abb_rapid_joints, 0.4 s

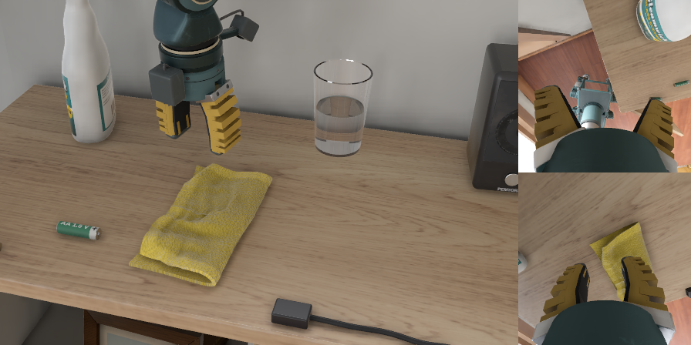R joints 13 55 -5 65 -17 51 -16, 681 -351 878, 8 2 -100, 16 -99 -1, 46. L joints -27 43 -2 93 -20 55 38, 546 -26 1000, 0 0 -100, 0 -100 0, 87. Torso joints 98. Camera 198 -884 1292, 62 56 -55, 67 -74 1
T_ROB_R: MoveAbsJ [13.2,55.2,-5.0,65.2,-16.6,51.1,-16.2], vmax, fine, tool0;
T_ROB_R: g_MoveTo 46.3;
T_ROB_L: MoveAbsJ [-26.9,43.2,-2.5,92.7,-20.3,54.6,38.3], vmax, fine, tool0;
T_ROB_L: g_MoveTo 87.0;
Set_torso [97.6];

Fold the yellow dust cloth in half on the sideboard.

T_ROB_R: MoveAbsJ [13.1,55.6,-5.5,65.5,-16.4,49.7,-14.5], vmax, fine, tool0;
T_ROB_R: g_MoveTo 44.8;
